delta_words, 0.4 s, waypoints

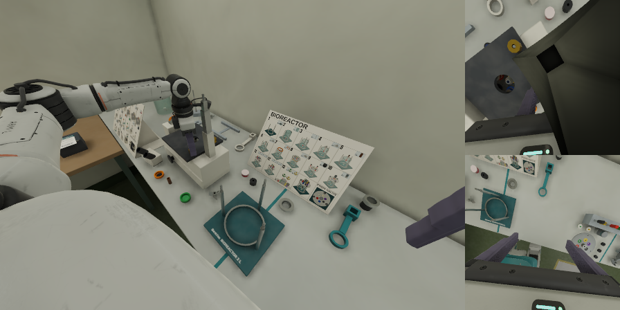R 287 202 36, 0 100 0, 81 0 -59, 128. L -168 422 497, 0 100 0, 35 0 -94, 27. Base. Head 36 42. Camera 1363, 0 67 74, 100 0 0

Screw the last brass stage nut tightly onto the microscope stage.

R right 0 L left 2 away 1 cw 49 close 6 B500500500
